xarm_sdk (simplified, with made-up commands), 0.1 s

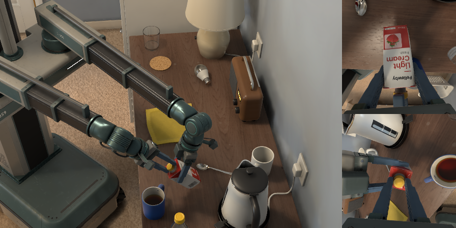R 755 8 939, 37 52 -77, -31 -71 -63, 26. L 773 34 893, -17 -21 -96, 81 -58 -1, 54. Camera 1425 -798 2302, -44 53 -73, 77 63 0
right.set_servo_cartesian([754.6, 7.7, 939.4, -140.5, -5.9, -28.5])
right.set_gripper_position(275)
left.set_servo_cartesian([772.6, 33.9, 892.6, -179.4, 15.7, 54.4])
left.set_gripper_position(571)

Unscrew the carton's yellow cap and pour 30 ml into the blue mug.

right.set_servo_cartesian([754.5, 7.6, 939.2, -140.4, -5.9, -28.5])
right.set_gripper_position(0)
left.set_servo_cartesian([772.7, 34.1, 892.8, -179.4, 15.5, 54.4])
left.set_gripper_position(548)
